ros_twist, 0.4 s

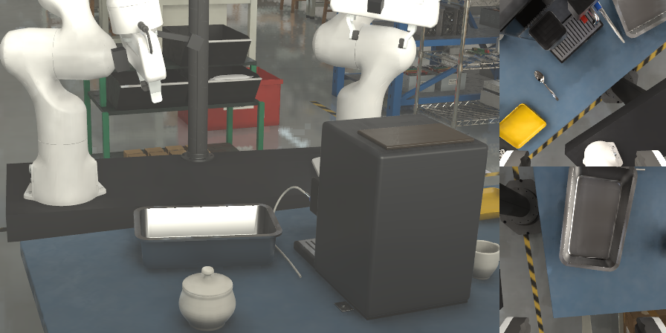R 489 -223 310, 1 19 -98, 100 3 2, 80. L 475 211 391, 2 -12 -99, -57 -82 9, 80. Camera 1919 -439 652, -91 26 -32, 26 96 3

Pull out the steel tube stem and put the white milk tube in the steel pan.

right_twist: {linear: {x: 0.043, y: 0.126, z: -0.070}, angular: {x: 0.43, y: -0.29, z: 0.89}}
right_gripper: {position: 0.062}
left_twist: {linear: {x: 0.000, y: 0.000, z: 0.000}, angular: {x: 0.00, y: 0.00, z: 0.00}}
left_gripper: {position: 0.080}
